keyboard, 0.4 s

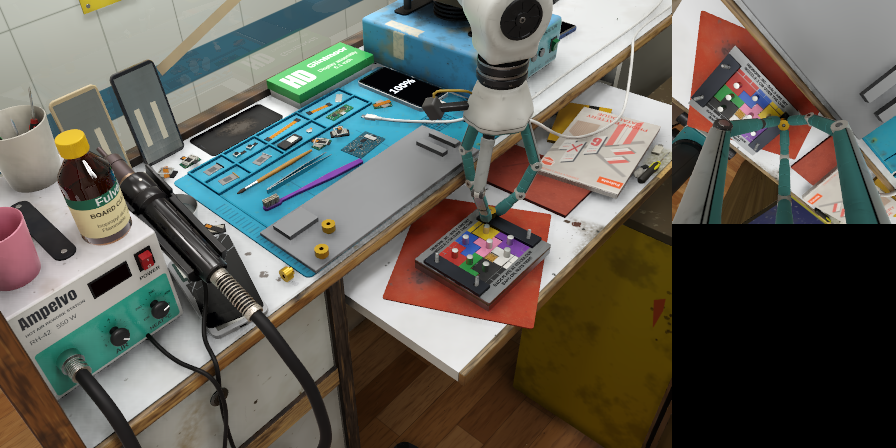R 168 588 693, 1 100 0, 48 0 88, 12, tips 0 -13 198, 11 6 199, -10 7 199. Base. Camera 1339, -5 65 76, 100 8 0

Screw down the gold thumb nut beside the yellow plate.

> e49 x12
